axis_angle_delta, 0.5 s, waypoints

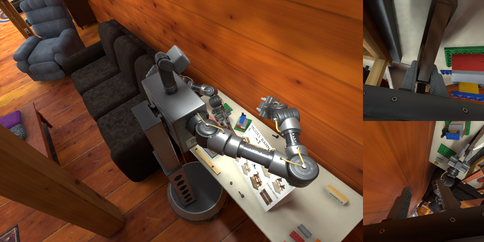R 465 -186 1169, 28 77 -58, -70 -24 -67, 49. L 386 6 822, 3 -67 -74, 100 4 0, 22. Base. Camera -173 -739 2105, 19 61 -77, 85 -50 -19

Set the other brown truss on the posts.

right position: 0.0 0.0 0.0
left position: 0.5 1.6 8.8; rotation: 0.21 0.08 -0.97 17.8; gripper: 0.0
